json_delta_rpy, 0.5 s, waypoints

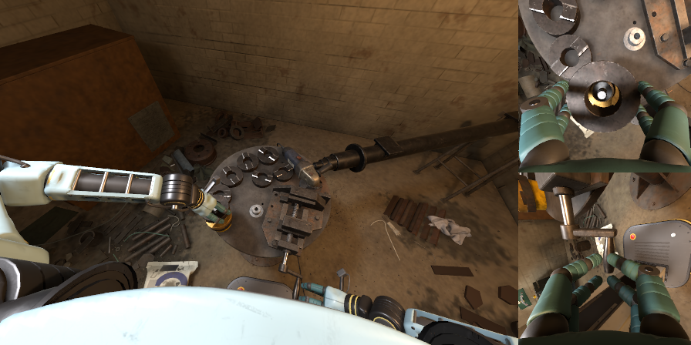R 158 -135 791, 12 70 -70, -12 -69 -71, 5, tips 18 -11 131, 19 11 131, -19 11 131, -19 -11 131. L 357 207 900, 25 -13 -96, -50 -87 -1, 89, tips 19 50 131, 19 -55 131, -19 -54 132, -19 51 132. Base. Head 9 54. Camera 126 12 1471, 58 9 -81, 15 -99 0

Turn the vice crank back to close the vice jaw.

{"right": {"position": {"x": 3.8, "y": 21.8, "z": -39.7}, "rotation": {"roll": 6.6, "pitch": -1.1, "yaw": -0.3}, "thumb": {"thumb_x": 0.0, "thumb_y": 0.1, "thumb_z": 0.4}, "index": {"index_x": 0.0, "index_y": 0.4, "index_z": -0.4}, "middle": {"middle_x": 0.0, "middle_y": -0.1, "middle_z": 0.0}, "ring": {"ring_x": 0.0, "ring_y": 0.1, "ring_z": 0.0}}, "left": {"position": {"x": -1.1, "y": 0.2, "z": -32.8}, "rotation": {"roll": 0.1, "pitch": 0.2, "yaw": 0.4}, "grip": 0.67, "thumb": {"thumb_x": -0.6, "thumb_y": -29.1, "thumb_z": -1.8}, "index": {"index_x": 1.0, "index_y": 49.8, "index_z": -6.0}, "middle": {"middle_x": 0.0, "middle_y": 48.0, "middle_z": -6.0}, "ring": {"ring_x": 0.0, "ring_y": -45.0, "ring_z": -7.0}}, "base": {"forward": -0.1, "left": 0.0, "turn_left": 0.0}}
